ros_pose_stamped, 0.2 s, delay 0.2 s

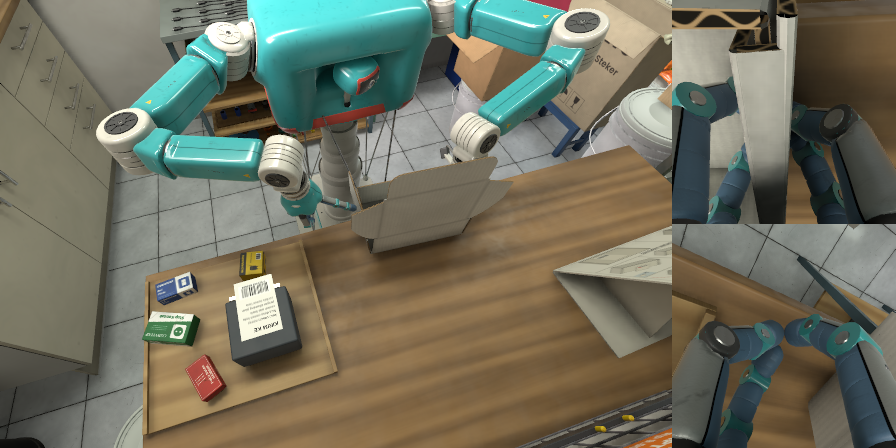R 427 -192 871, -10 17 -98, 27 95 13, 94, tips 0 -10 123, 10 0 123, 0 98 107, -10 0 123. L 478 150 815, 14 0 -99, -67 74 -10, 11, tips 0 5 123, 19 0 118, 0 -19 120, -5 0 122. Base. Camera 840 -234 1488, -51 12 -85, 29 96 -4
right_pose: {position: {x: 0.4265, y: -0.1921, z: 0.8706}, orientation: {x: -0.134, y: -0.986, z: -0.076, w: 0.063}}
right_gripper: {position: 0.0941}
right_thumb: {thumb_x: 0.0000, thumb_y: -0.0097, thumb_z: 0.1230}
right_index: {index_x: 0.0100, index_y: 0.0000, index_z: 0.1231}
right_middle: {middle_x: 0.0000, middle_y: 0.0978, middle_z: 0.1070}
right_ring: {ring_x: -0.0103, ring_y: 0.0000, ring_z: 0.1233}
left_pose: {position: {x: 0.4780, y: 0.1500, z: 0.8152}, orientation: {x: -0.359, y: 0.931, z: -0.028, w: 0.065}}
left_gripper: {position: 0.0107}
left_thumb: {thumb_x: 0.0000, thumb_y: 0.0049, thumb_z: 0.1227}
left_index: {index_x: 0.0191, index_y: 0.0000, index_z: 0.1184}
left_middle: {middle_x: 0.0000, middle_y: -0.0193, middle_z: 0.1199}
left_ring: {ring_x: -0.0053, ring_y: 0.0000, ring_z: 0.1222}
base: {forward: 0.0000, left: 0.0000, turn_left: 0.000}

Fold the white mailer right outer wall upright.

right_pose: {position: {x: 0.4093, y: -0.2193, z: 0.8596}, orientation: {x: -0.268, y: -0.931, z: -0.133, w: 0.212}}
right_gripper: {position: 0.0959}
right_thumb: {thumb_x: 0.0000, thumb_y: -0.0098, thumb_z: 0.1230}
right_index: {index_x: 0.0102, index_y: 0.0000, index_z: 0.1231}
right_middle: {middle_x: 0.0000, middle_y: 0.0996, middle_z: 0.1053}
right_ring: {ring_x: -0.0106, ring_y: 0.0000, ring_z: 0.1235}
left_pose: {position: {x: 0.4768, y: 0.1509, z: 0.8087}, orientation: {x: -0.360, y: 0.930, z: -0.025, w: 0.062}}
left_gripper: {position: 0.0000}
left_thumb: {thumb_x: 0.0000, thumb_y: -0.0211, thumb_z: 0.1017}
left_index: {index_x: -0.0036, index_y: 0.0000, index_z: 0.1047}
left_middle: {middle_x: 0.0000, middle_y: 0.0069, middle_z: 0.1022}
left_ring: {ring_x: 0.0287, ring_y: 0.0000, ring_z: 0.0902}
